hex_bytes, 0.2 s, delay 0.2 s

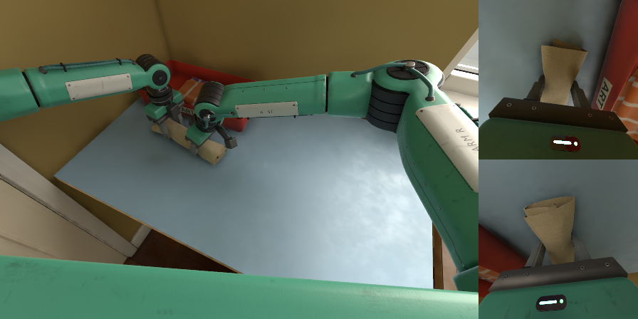R -120 558 462, -27 95 18, -55 0 -83, 54. L -216 562 527, 4 100 -4, 56 1 83, 52. Base. Head 4 54. Camera 577, 0 81 58, 100 0 0

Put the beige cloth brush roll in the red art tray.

7FC7FB8057F17F98009BC7FF8068007FC8018019E5800800800800800
